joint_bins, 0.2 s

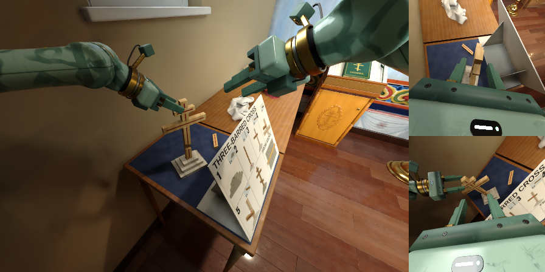R joints 108 44 -68 120 -119 79 -140, 495 -60 390, 51 58 -64, 44 -81 -39, 46. L joints 125 48 -108 108 113 -44 -165, 565 107 305, 45 -60 -67, -81 -58 -2, 46. Torso joints 287. Base. Camera 171 4 530, 75 3 -66, 4 -100 0

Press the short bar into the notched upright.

128 128 128 129 127 128 129 107 120 119 126 121 120 136 129 107 129 128 128 128
